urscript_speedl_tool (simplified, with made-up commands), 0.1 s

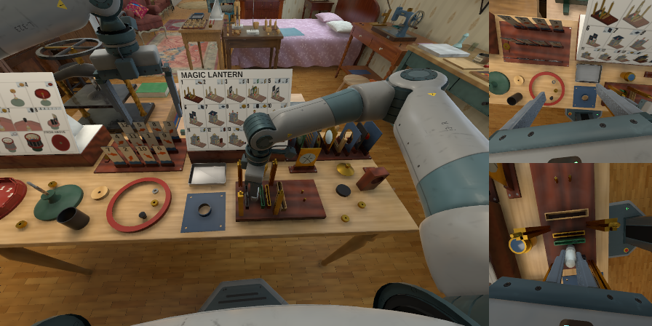R 36 530 329, 0 100 0, -21 0 -98, 25. L -258 298 431, 0 100 0, 97 0 25, 128. Base. Camera 607, 0 76 65, 100 0 0

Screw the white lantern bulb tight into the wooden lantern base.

right: speedl(in_tool([0.000, 0.000, 0.000, 0.01, 0.01, 1.60]), a=5)
right: rq_move(212)
left: speedl(in_tool([0.000, 0.000, 0.000, 0.00, 0.00, 0.00]), a=5)
left: rq_move(0)
set_base([0.000, 0.000, 0.00])
